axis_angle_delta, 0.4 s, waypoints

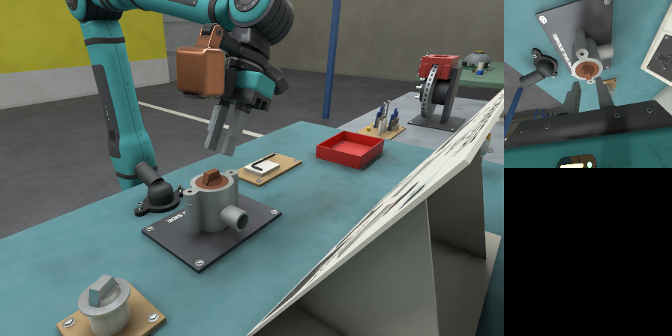R 525 32 982, 13 -45 -88, 96 28 0, 28. Camera 958 -187 1165, -76 49 -42, 55 84 0

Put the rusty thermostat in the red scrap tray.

position: 0.5 -1.7 -3.3; rotation: 0.00 0.02 -1.00 0.5
